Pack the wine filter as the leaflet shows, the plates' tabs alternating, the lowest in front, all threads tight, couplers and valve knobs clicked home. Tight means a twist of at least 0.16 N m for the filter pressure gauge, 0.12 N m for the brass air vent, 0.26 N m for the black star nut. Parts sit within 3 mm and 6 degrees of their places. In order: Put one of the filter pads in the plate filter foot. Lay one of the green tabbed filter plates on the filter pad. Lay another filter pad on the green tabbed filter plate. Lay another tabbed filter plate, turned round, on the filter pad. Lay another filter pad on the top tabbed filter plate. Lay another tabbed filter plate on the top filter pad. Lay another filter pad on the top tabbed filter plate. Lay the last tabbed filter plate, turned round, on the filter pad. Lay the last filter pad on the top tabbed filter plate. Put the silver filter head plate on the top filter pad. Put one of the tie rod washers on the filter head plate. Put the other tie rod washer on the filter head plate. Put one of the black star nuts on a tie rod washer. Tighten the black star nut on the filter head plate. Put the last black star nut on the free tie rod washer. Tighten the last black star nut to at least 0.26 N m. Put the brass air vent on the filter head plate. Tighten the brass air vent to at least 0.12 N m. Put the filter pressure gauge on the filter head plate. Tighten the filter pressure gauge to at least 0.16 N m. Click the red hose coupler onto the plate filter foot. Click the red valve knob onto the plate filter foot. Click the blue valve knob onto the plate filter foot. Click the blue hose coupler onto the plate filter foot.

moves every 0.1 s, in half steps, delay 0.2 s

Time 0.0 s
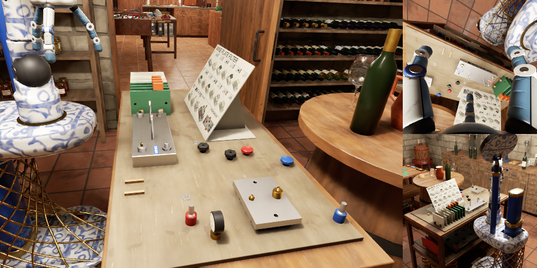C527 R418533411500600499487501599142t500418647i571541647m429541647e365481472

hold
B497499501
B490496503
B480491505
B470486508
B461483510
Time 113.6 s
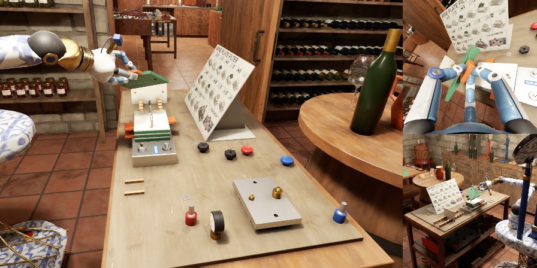C527 R448558448561537571507586449003t500485645i504505645m494505644e339541373

R483540373546536498500e416624487
R484550380540540500500
R486560386534544499500
R488570392527546500500
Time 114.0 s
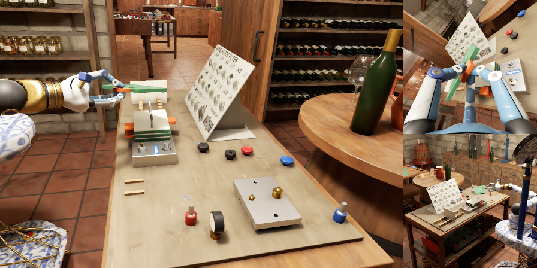C527 R445564421578512562500598481003t500485645i504505645m494505643e320569366

R490582398519546499500
R491590407513548498500
R492598419508548497500
R495602429502546499500e480518507
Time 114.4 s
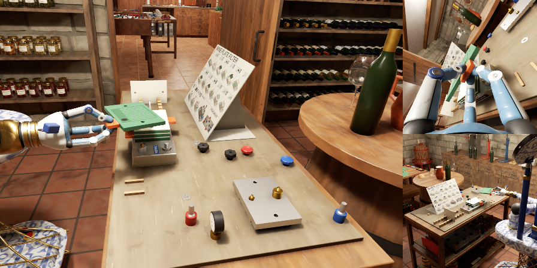C527 R444579398594502535498600499003t500485645i504505645m494505643e305582367

R498596447497538500500e495522506
R499584461496528501500e503528508
R502562479496516501500e506520505
R501544492498508501500e507510502
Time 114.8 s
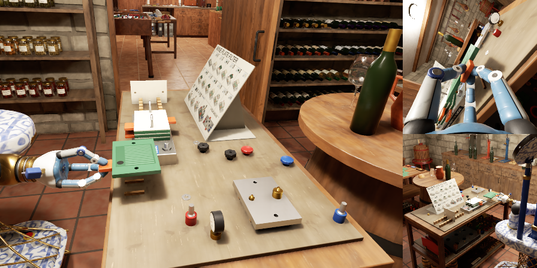C527 R443599384600500506500600501003t500485645i504505645m494505643e300588370

R502522499e504502499
Re502498499
hold
hold
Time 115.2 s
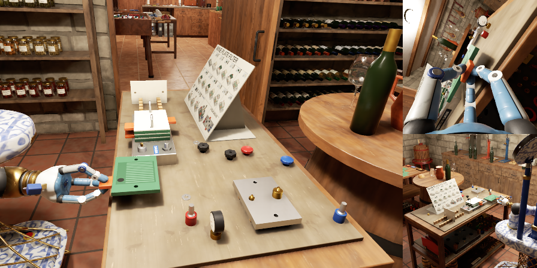C527 R443607381600500501500600500003t500485645i504505645m494505643e301592371

R498516501502500496500e497528510
R497532502504498495500e493554520
R495540504504498495500m532480467e489566528
R495536504504498495500e491564532
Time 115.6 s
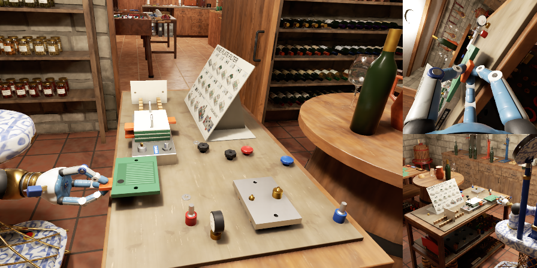C527 R443609382600499501501600501003t500485645i504505645m495505643e301593371

R498526501
R500518500
hold
hold
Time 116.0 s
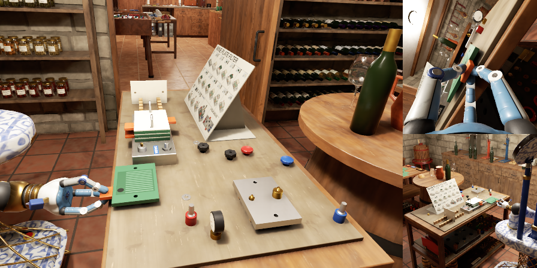C527 R442616382600497502503600502003t500485645i504505645m495505643e299605376

hold
hold
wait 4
R500498503500500500500t500517491i480487484m518488486
Rt500499500i499500500m501500500
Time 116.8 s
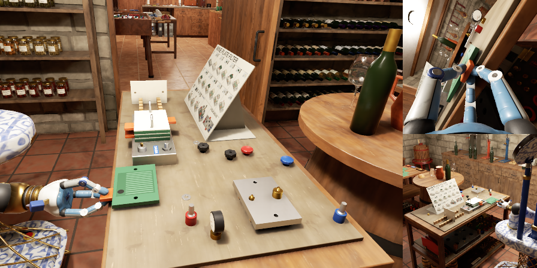C527 R442617382600497502503600502003t500485645i504505645m495505643e299607377

Ri501500500m499500500
Rt500499500i501501500m499501500
Rt500499499i501501499m499501499
Rt500499499i501501499m498501499
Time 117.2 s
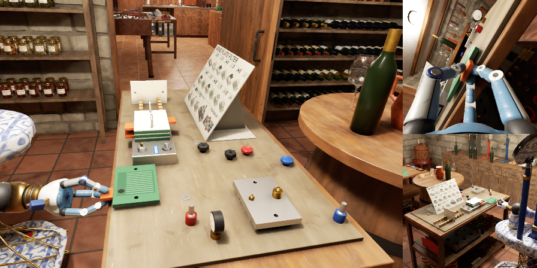C527 R442617382600497502503600502008t500482646i506506646m493506644e299606377

Rt500499499
Rm499500500
R492500499e492490496
R474500499t500502500e476480495
R460500500t500503500e465472493
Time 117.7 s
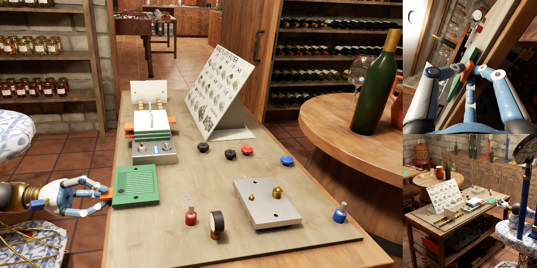C527 R442617382600497502503600502011t500481645i507507645m491507643e299606377

R454500499i501500500m499500500e464464492
R464500502i505501500m497501501e472468493
R481500501t500499501i508502501m495502502
Rt500498501m495502502
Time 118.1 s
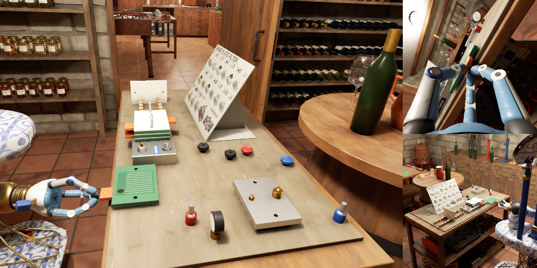C527 R434617382600497502503600502009t500484645i507507645m491507644e293600375

Rt500498501i505502501m496501502
hold
R496498501501500502500t500494501i506503501m493503501
R487498500502502503500t500488500i510506500m489506500e489482496
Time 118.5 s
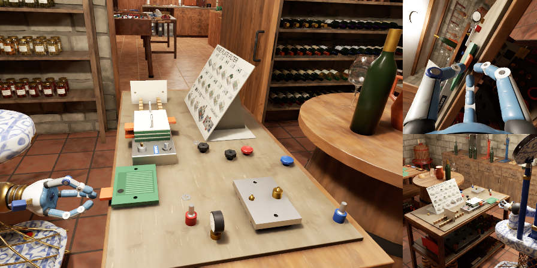C527 R433617382600497502503600503019t500482646i515509646m486509646e292598375

R486496501507506510500t500484500i514508500m485508500e496450481
R492494503514514519500t500482500i516509500m484509500
R501492504522520526500t500482500i517509500m483509500
R506484505529528539500t500482500i517509500m483510500
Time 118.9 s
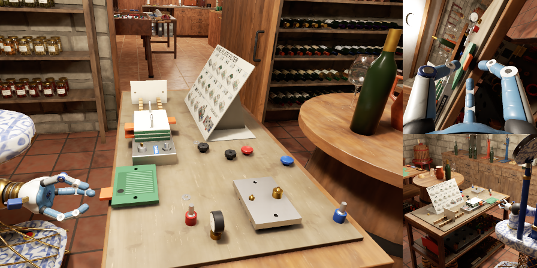C527 R430616382600501499499600506044t500469646i526515647m474515646e290594374

R509480508533532545500t500482500i517510500m483510500e621268483
R508484511528528541500t500482500i517510500m483510500e641258520
R508484511520522530500t500482500i517510500m484510500e663258573
R510482510516518525500t500482500i516509500m484509500e679268631
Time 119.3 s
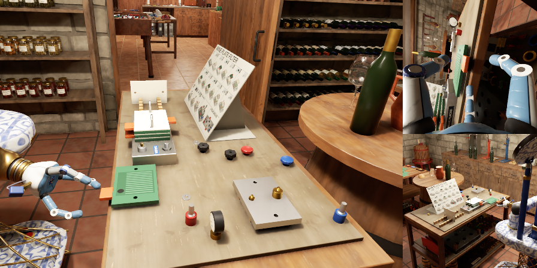C527 R431614383594529484476593529090t500446647i545526647m454526647e306558366

R514476505514518522500t500482500i516509500m484509500e672302676
R517470503514518522500t500486500i513507500m487507500e641352691
R522466503516520525500e607394689
R530462507517522527500e569424668
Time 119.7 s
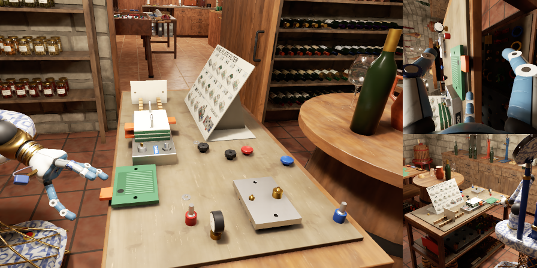C527 R433612384586546477466584543137t500423647i566538647m434538647e339514388

R534460509520522527500e535450631
R537464510523524531500e513468592
R560462513530530540500
R583460518537536550500e532512516
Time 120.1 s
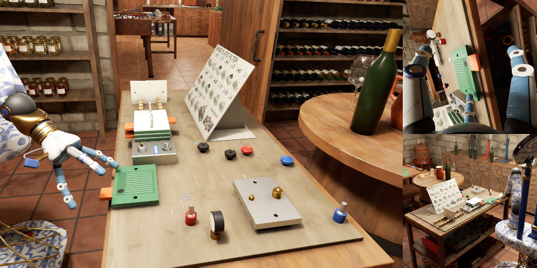C527 R438605385572564474460570559142t500418647i571541647m429541647e354497420

R592470517538538554500e555546474
R586480509536540553500e576582444
R567492503537538550500e584608435
R547498500534534547500e588628445
